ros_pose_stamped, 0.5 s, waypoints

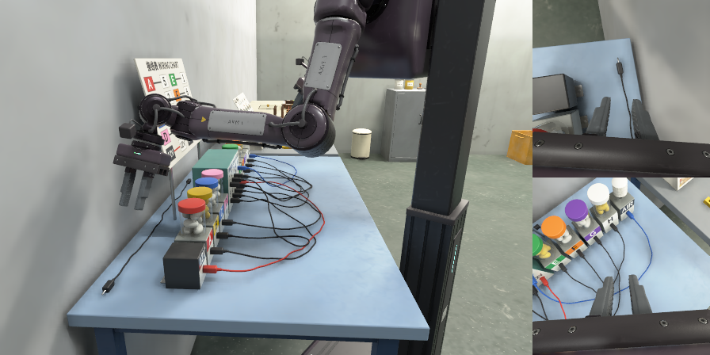R 496 -223 285, 53 0 -85, 0 -100 0, 20. L 374 579 165, -5 42 -91, 93 36 12, 28. Base. Camera -316 958 462, 60 -73 -31, -77 -63 0
right_pose: {position: {x: 0.4958, y: -0.2229, z: 0.2845}, orientation: {x: 0.961, y: 0.002, z: 0.278, w: 0.000}}
right_gripper: {position: 0.0199}
left_pose: {position: {x: 0.3735, y: 0.5786, z: 0.1645}, orientation: {x: -0.543, y: -0.811, z: -0.166, w: 0.140}}
left_gripper: {position: 0.0281}
base: {forward: 0.0000, left: 0.0000, turn_left: 0.000}

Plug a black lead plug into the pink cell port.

right_pose: {position: {x: 0.4956, y: -0.2230, z: 0.2844}, orientation: {x: 0.961, y: 0.002, z: 0.278, w: 0.000}}
left_pose: {position: {x: 0.3571, y: 0.6502, z: 0.0486}, orientation: {x: -0.421, y: -0.880, z: -0.175, w: 0.135}}
base: {forward: 0.0001, left: 0.0001, turn_left: 0.000}
